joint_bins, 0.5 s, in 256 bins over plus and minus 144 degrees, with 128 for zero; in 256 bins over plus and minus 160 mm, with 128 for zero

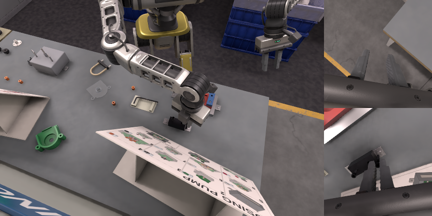R joints 89 2 -82 49 -96 96 -86, 557 -15 59, 0 0 -100, 73 68 0, 9. L joints 68 81 -56 130 -108 92 44, 395 345 101, 40 14 -90, 0 -99 -16, 34. Torso joints 290. Base. Camera 838 -137 673, -50 6 -86, 16 99 -2

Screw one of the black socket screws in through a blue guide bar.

130 128 129 128 129 130 128 1 128 128 128 128 128 128 128 78 128 128 128 128
